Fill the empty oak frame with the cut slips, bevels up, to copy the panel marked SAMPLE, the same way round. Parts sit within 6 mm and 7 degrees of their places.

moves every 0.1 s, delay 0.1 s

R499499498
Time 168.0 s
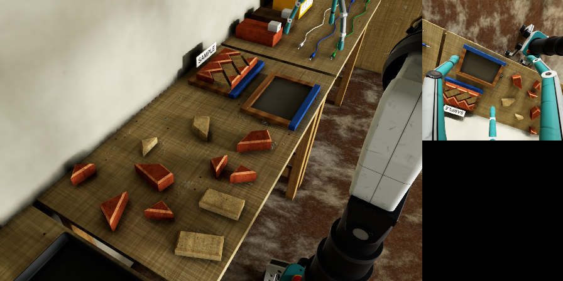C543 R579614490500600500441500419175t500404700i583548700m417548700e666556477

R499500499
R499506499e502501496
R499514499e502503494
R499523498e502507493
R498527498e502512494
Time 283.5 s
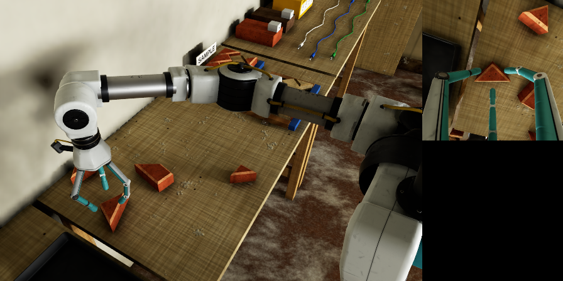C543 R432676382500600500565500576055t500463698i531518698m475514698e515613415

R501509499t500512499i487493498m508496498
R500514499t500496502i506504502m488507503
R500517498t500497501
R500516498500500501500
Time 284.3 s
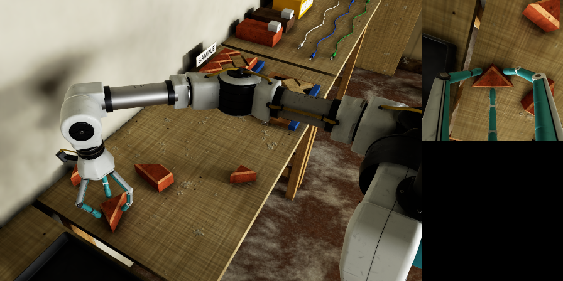C543 R432684382500600500565500576059t500464700i531518699m469518700e516617416

hold
hold
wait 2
Rt500513500i488493500m510494500
hold
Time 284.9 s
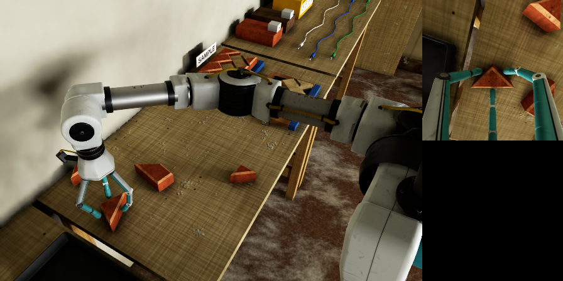C543 R432684382500600500565500576059t500464700i531518699m469518700e516617416

Rt500511500
Rt500509499i493496499m507496499
Rt500513498i490494499m512493498
Rt500517497i486491498m515491497
Rt500519496i485490497m516490496
Rt500520494i483488495m517488495
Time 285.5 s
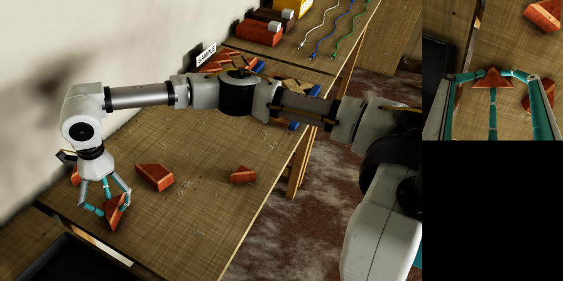C543 R432684382499600500565500576042t500475701i523514701m475516701e516617416

R501500499
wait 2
R501488499
R502474500
R506458506500502500500
R513450513500503500500
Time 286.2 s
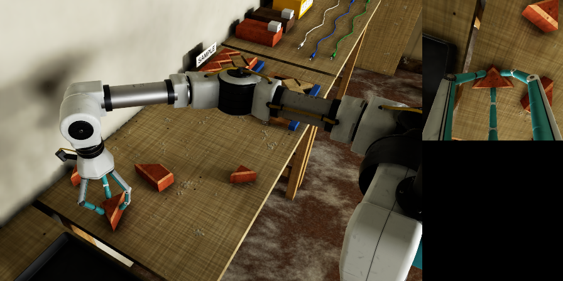C543 R432680382500600500565500576041t500476700i523514701m475516701e516613416

R525458527500506500500
R535471539500508500500
R542486548500510499500
R544494551500511499500
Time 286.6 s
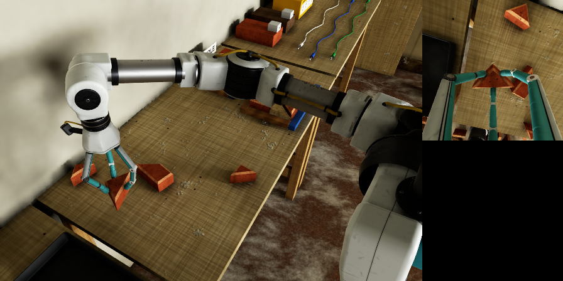C543 R441667392499600500570501571041t500476700i523514701m475516701e524609429

R545498550500511499500
R545498550500511499500
R545498550500510499500
R544498551500510499500
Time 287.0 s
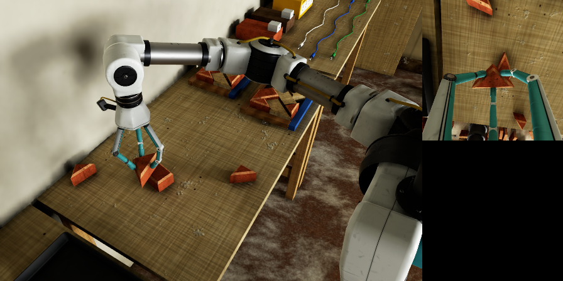C543 R456667410499600500579501562041t500476700i523514701m475516701e539610445

R544498551500510499500
R544498550500511499500
R544498550500511499500
R544498550500511499500
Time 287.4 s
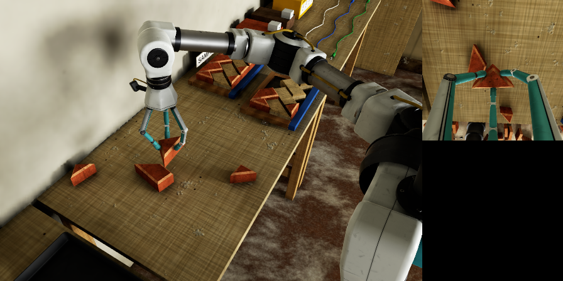C543 R471667428499600500586500551041t500476700i523514701m475516701e556612456

R544498550500511499500
R545498550500511499500
R545498550500511499500
R545498550500510500500
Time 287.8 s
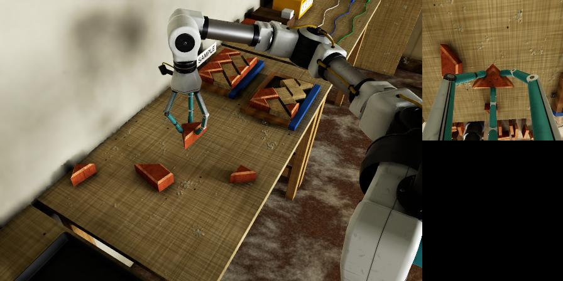C543 R486667445500600500592500540041t500476700i523514701m475516701e574613463

R544498551500510500500
R544498551501510499500
R544498550501511499500
R544498550501511499500
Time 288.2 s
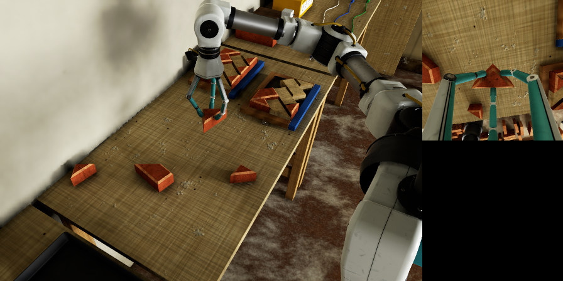C543 R501667463500600500596500528041t500476700i523514701m475516701e590613467

R544498550500511500500
R544498551500511500500
R544498551500511499500
R544498550501511499500
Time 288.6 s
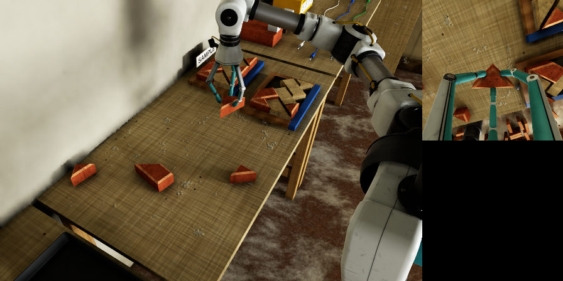C543 R516667481500600499599500516041t500476700i523514701m475516701e603613467

R544497550501510499500
R544497550501510500500
R545497550500510500500
R545498550501511500500e519496498
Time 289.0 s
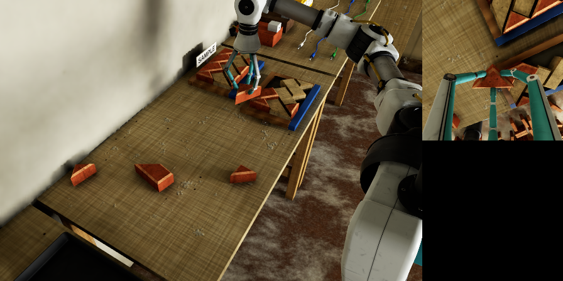C543 R531667499500600500600500503041t500476700i523514701m475516701e613613467

R545498550501511500500e515497498
R544498550501511500500e511497498
R544497550501511500500e506497499
R544498550501511499500
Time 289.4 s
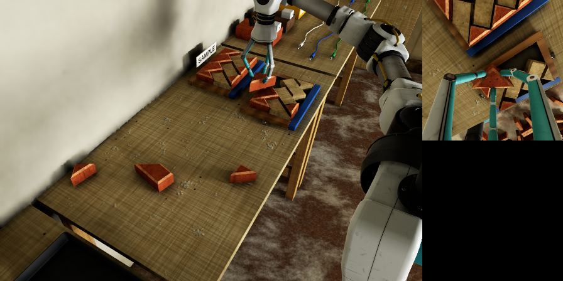C543 R546667517500600499600500490041t500476700i523514701m475516701e618612466

R543498549501510499500
R541500546501510499500
R535505539501508500500
R527510530501506500500
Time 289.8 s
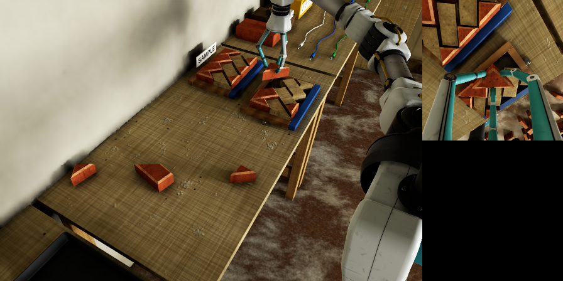C543 R560667534501600499598499478041t500476700i523514701m475517701e616611466

R517514518501504500500
R508514508
R502509500
hold
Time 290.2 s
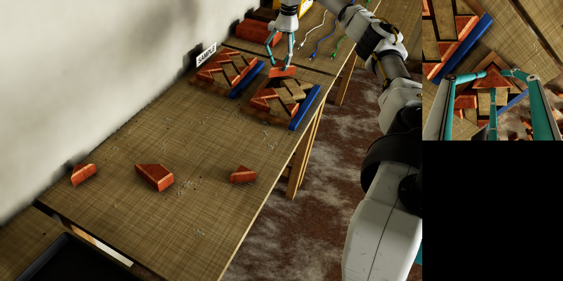C543 R566673541500600499596500474041t500476700i523514701m475517701e615612466

hold
R500498498
hold
hold
hold
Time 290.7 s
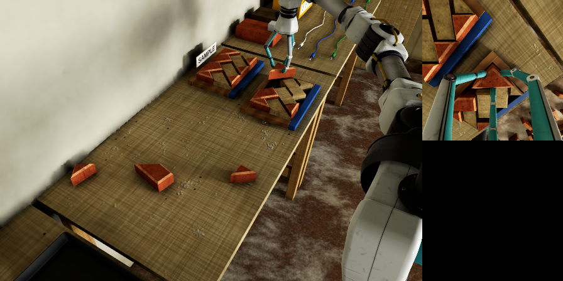C543 R566674541500600500596500474041t500476700i523514701m475517701e616612466

hold
hold
R501497497
R501496497
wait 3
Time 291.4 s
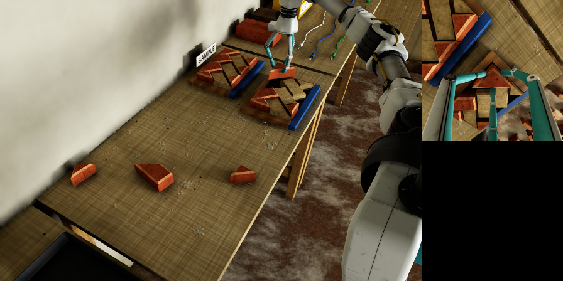C543 R566673541500600500596500474041t500476700i523514701m475517701e616612466

hold
R499497497500500498500
R497498497500501497500
R497500497
R498502497500500498500
R500504497
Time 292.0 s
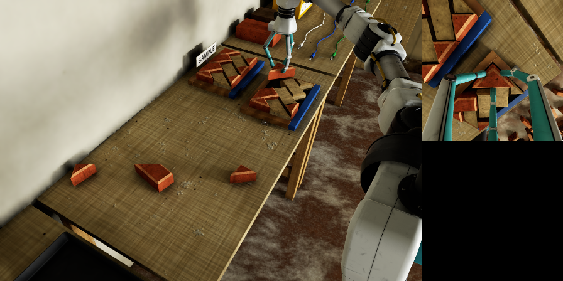C543 R565674540503600500596497473041t500476700i523514701m475517701e614612467

R500505498
R500505498
R501504498
R501504498
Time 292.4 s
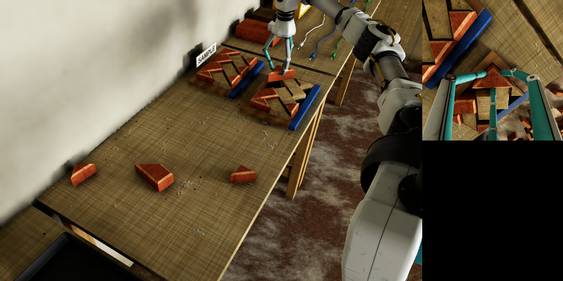C543 R565676541504600500596496473041t500476700i523514701m475516701e614613467

R501504498
R500505497
R500505497
R500505497
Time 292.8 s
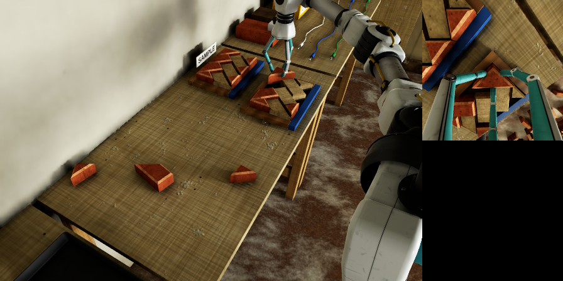C543 R565679540504600500596496473041t500476700i523514701m475516701e615614467

R500504498
R500505498
R500504498
hold
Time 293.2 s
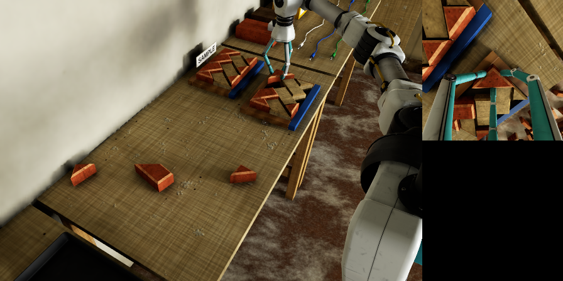C543 R565681541504600500596496473041t500476700i523514701m475517701e615615467

hold
R501498498
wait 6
Rt500501500i498498499m502498499
Rt500501500i500500501m500500501
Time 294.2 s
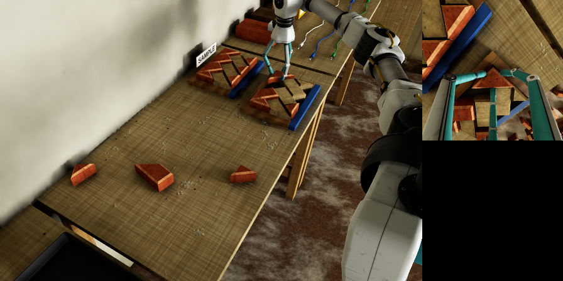C543 R565682541504600500596496473042t500476700i523514701m475516701e615615467

Rt500499500i501500500m499501500
Ri501501500m498501500
Rt500499499i501501499
Rt500498500i502501500m497502500
Rt500492499i506503499m492504499
